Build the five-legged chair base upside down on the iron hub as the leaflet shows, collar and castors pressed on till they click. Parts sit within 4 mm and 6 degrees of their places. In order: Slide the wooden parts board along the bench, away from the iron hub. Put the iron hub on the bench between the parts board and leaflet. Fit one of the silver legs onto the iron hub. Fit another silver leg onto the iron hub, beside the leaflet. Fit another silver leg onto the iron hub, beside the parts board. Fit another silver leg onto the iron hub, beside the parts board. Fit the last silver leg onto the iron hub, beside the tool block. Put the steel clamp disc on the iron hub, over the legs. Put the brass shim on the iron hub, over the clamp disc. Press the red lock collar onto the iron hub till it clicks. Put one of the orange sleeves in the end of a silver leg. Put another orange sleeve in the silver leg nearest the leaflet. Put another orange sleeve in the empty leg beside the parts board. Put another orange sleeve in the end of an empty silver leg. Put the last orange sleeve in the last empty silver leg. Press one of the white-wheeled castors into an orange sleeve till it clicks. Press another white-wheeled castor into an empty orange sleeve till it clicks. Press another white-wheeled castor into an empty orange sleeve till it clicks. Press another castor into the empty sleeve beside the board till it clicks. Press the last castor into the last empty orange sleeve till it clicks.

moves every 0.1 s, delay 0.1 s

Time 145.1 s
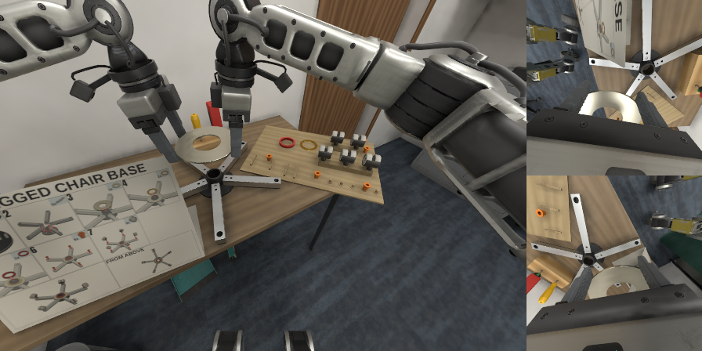C546 R482560334488599499513500401081e552523307 L450559329511599501487500599081e389519284 E500546

B493500509
B492500511
B491500512
B492499511
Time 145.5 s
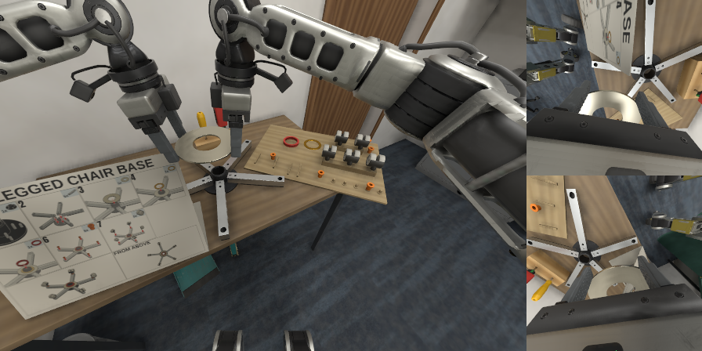C546 R482560334488599499513500401081e552523307 L450559330512599501487500599081e389519284 E500546

B494499508
B496500504
B502501502
B513500503
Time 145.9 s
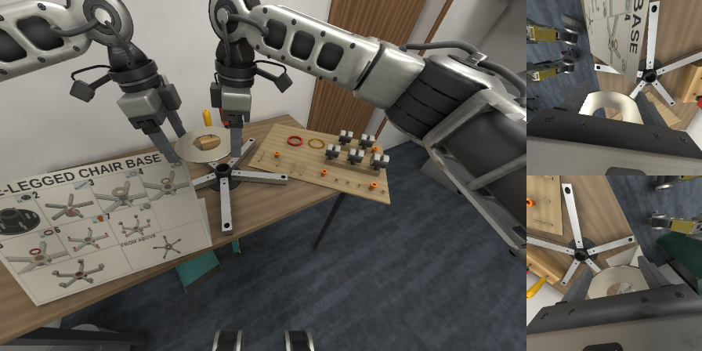C546 R482559334488599499513501401081e552523307 L450559330511599502487500599081e389519284 E500546

B528500506
L507500503500500498500 B542500510
B553501512
R493499499 B558501513
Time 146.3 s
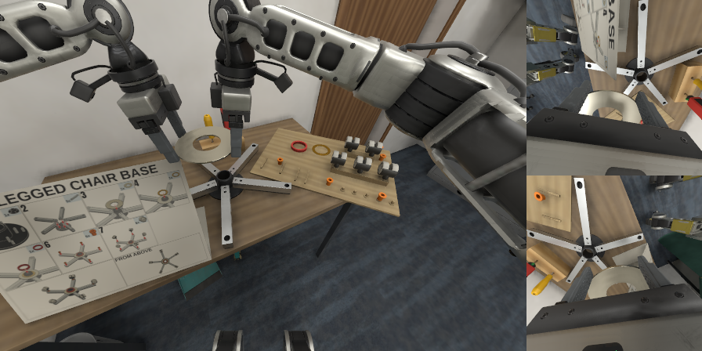C546 R482559334488599499513500401081e552523307 L451559330511599501487500599081e389519284 E500546

B558501513
B553500513
B544500511
B532500507
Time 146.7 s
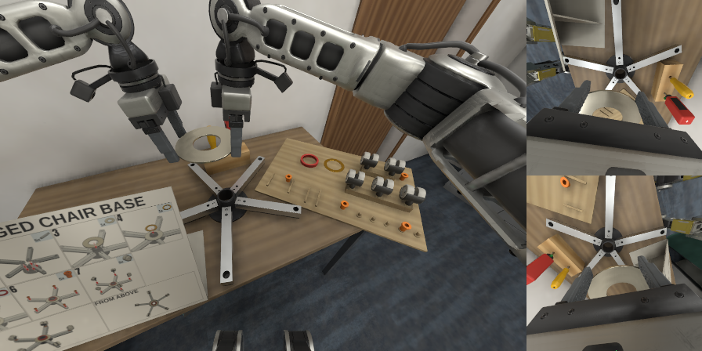C546 R482560334488599498513500401081e552523306 L451560329511599501487500599081e389519283 E500546

B516500503
hold
hold
B501500500
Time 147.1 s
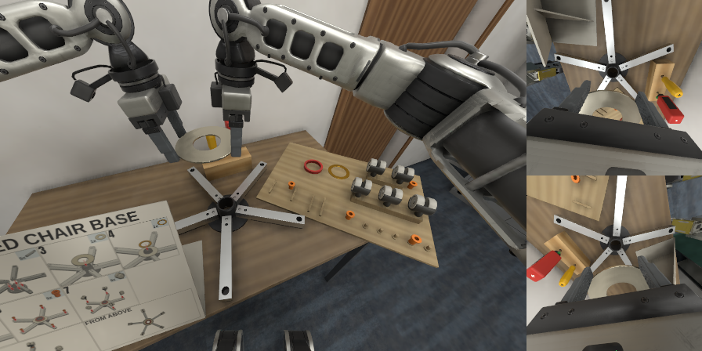C546 R482559334488599499513500401081e552523307 L451559330511599501487500599081e389519284 E500546

R494502499 L506502501
R495515499 L508514502
R497527497 L509527500501501498500
R497536496 L509537500
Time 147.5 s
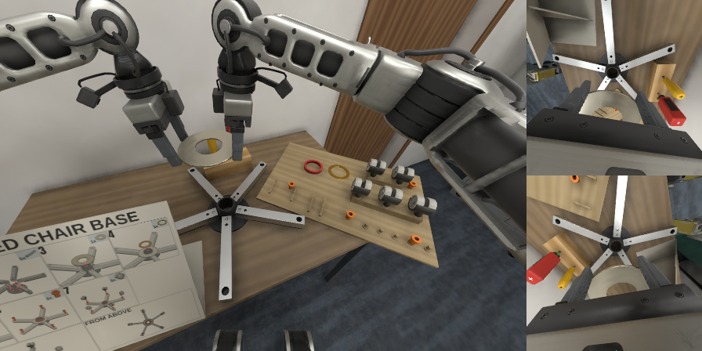C546 R482566334488599499512500401081e554526307 L451566330511599501487500599081e389521284 E500546

R496542498 L508542501
R495545498 L507544501
R494544497500500502500 L506544500
R494544497 L506544500
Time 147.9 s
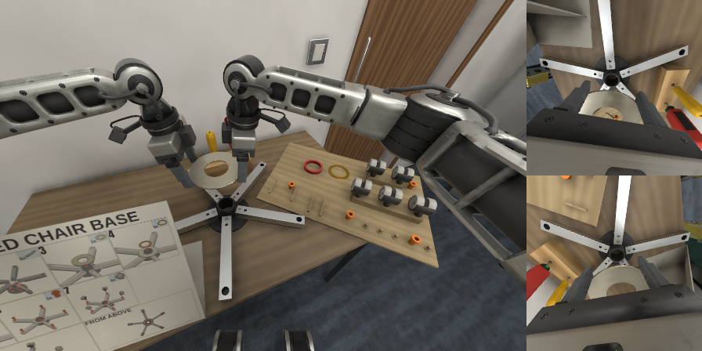C546 R483585334488599499512500401081e556536307 L452585330511599501487500599081e389529285 E500546

R494544497 L506544500
R494544498 L506544500
R494544498 L506543500e504517502
R494542498 L506542500e505515503
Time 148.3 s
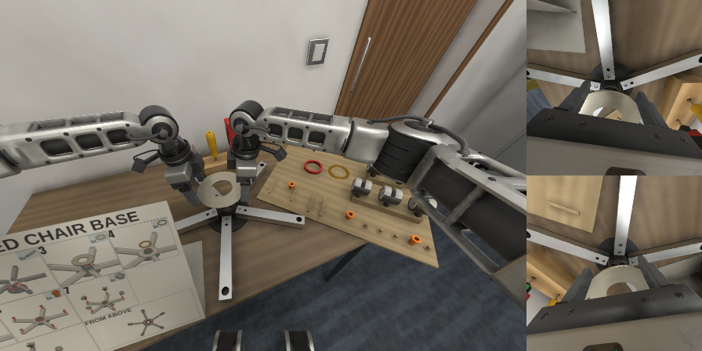C546 R483604334488599499512500401081e555546305 L452604330511599501487500599081e390537285 E500546

R494536498 L506536500
R494520498 L505520500
R494505498 L505505501
hold
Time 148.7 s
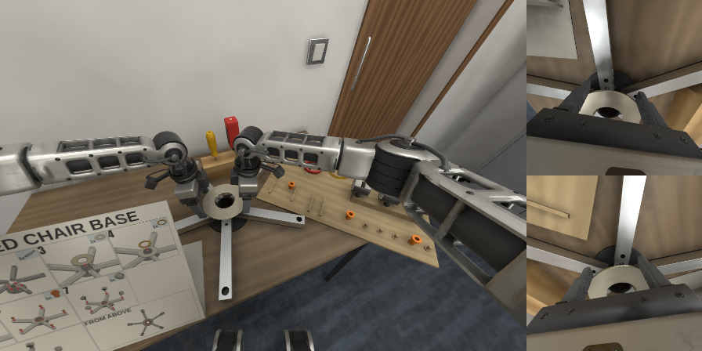C546 R483614334488599499512500401081e555551304 L452614330511599502487500599081e391540286 E500546

hold
hold
R494503499 L506504501
R494509499 L506509502
R494512499 L506512501
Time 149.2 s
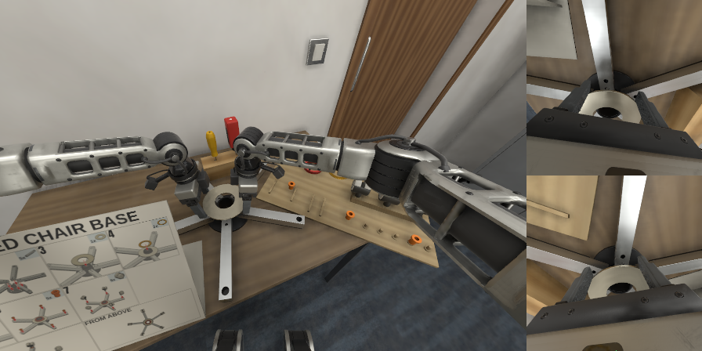C546 R483616334488599499512500401081e554552304 L452616330511599502487500599081e391542286 E500546

R494511498 L506511501
R494510498 L505511500
R494509498 L505509501
R494505498 L505505501
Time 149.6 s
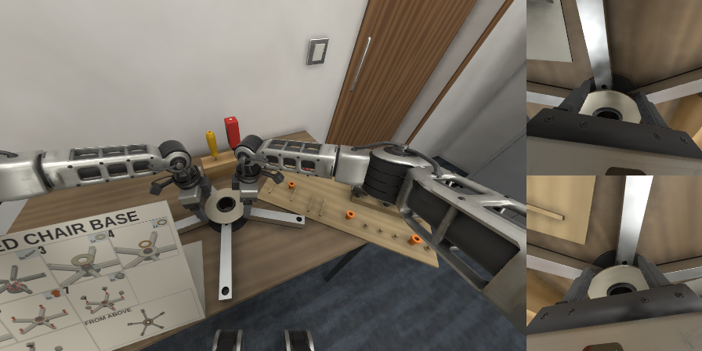C546 R483621334488599499512500401081e553554303 L452621330512599502487500599081e392544286 E500546

hold
hold
R501498499500500502503 L499498500500500498503
R508495500 L493495499
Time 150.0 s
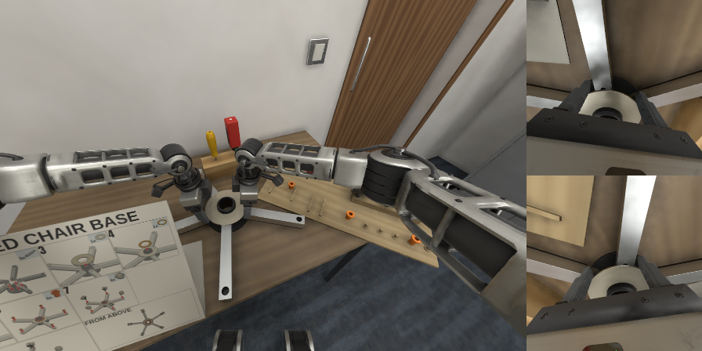C546 R483622334488599499512500401081e554555303 L452622330512599502488500599081e392544286 E500546

R516484500 L489483499
R520473499 L488471498
R535473498500500499500 L480461496500500501500
R550481496 L470457494500500502500
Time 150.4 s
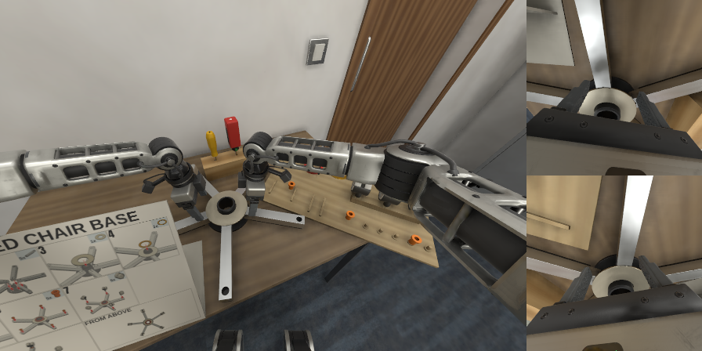C546 R490614334486599499512501401084e565550303 L447613329513599502488500599084e386539281 E500546

R559488495499501498500 L464457493500500502500e479479476
R560493494 L461459492499500502500e479479473
R560495494500501498500 L460460489499500503500
R561496494500500498500 L461461486499500503500
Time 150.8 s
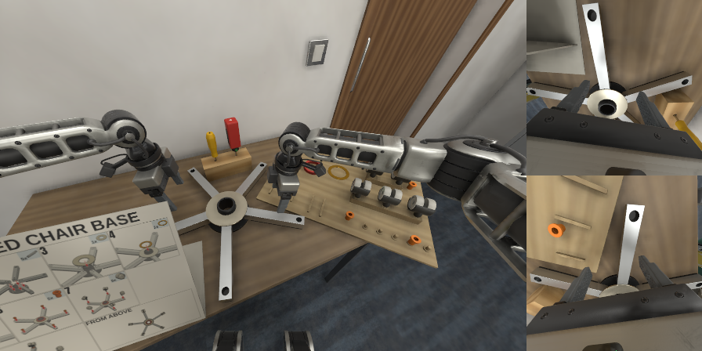C546 R515610332489599499511500401084e587547297 L431596326510599502487500599084e377531270 E500546

R561495495500500498500 L464459481499500503500
R560495495500501498500 L468459476499500503500
R560496495500501498500 L474459471
R560496495500501498500 L479459467499500503500
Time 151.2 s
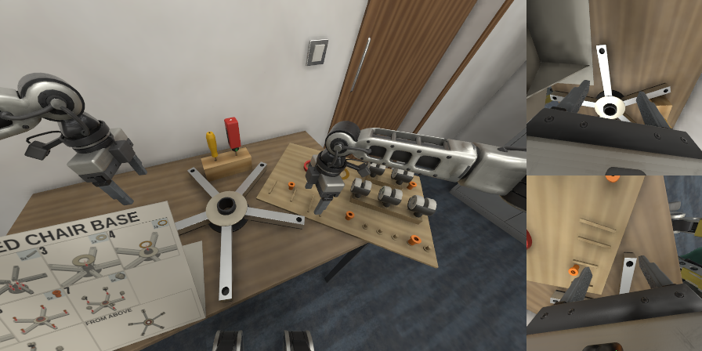C546 R541608329491600500510501400084e605544284 L417578317506600501488499599084e371527255 E500546

R560496495499500498500 L484460463499500503500
R560496494499500497500 L488462459499500503500
R561496495500501497500 L490466456499500503500
R561495495 L492473457499500503500
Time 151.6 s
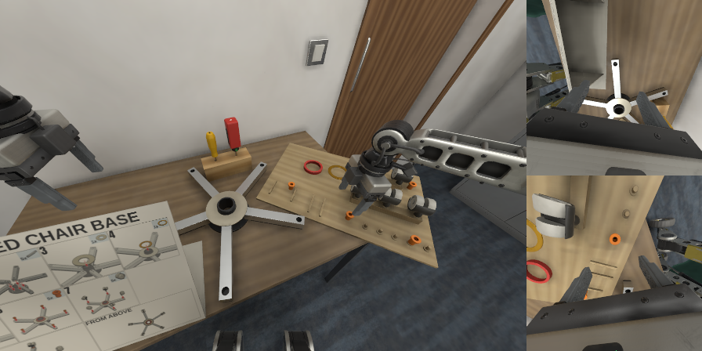C546 R568606327494600499509500400084e617540270 L410561300502600501488499599084e368527242 E500546

R560495495500501498500 L494490466
R560496495 L496507478499500501500
R560496495500501498500 L498510490
R560495495500501498500
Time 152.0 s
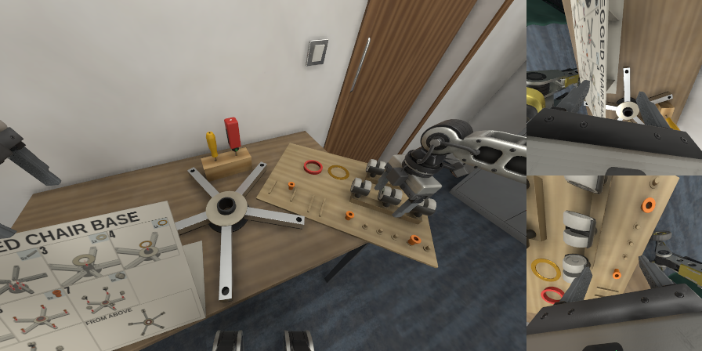C546 R594604325496600500508500400084e623537258 L408559288500600501488499599084e368529233 E500546

R556495495500500498500
R549496495500500498500
R535498497 L500500500
R522499498
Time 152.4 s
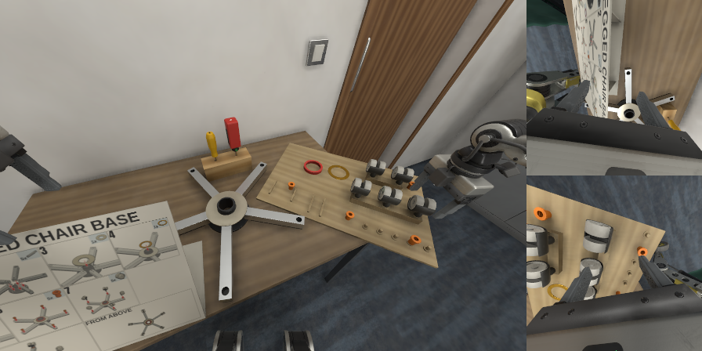C546 R616602323499600500508500400084e625535252 L408559287500600500488500599084e368529233 E500546

R515499499500501499500
R511499499
R506499500
R502500500
